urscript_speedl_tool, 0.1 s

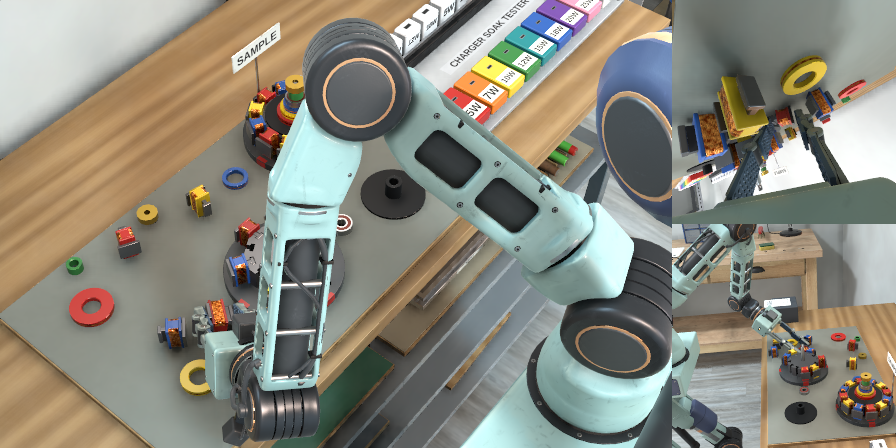R -144 1067 722, -32 56 76, -95 -20 -25, 39. Base. Camera 1106, 0 77 64, 100 0 0

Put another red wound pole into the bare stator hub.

speedl(in_tool([-0.003, 0.000, -0.008, 0.00, 0.00, 0.00]), a=5)
rq_move(255)
set_base([0.000, 0.000, 0.00])
